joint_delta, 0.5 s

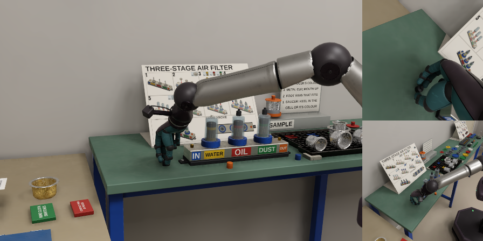R joints -62 54 -19 55 -18 51 63, 540 510 19, 0 0 -100, 100 0 0, 18, tips 16 31 123, 24 63 125, 6 64 125, -10 40 66, -21 39 59. Torso joints 585. Base. Camera -502 948 409, 88 -41 -23, -42 -91 2

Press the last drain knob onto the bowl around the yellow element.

R495509493487502519521482t500506501i500494500m501492501r500500501l500500500 B500500500
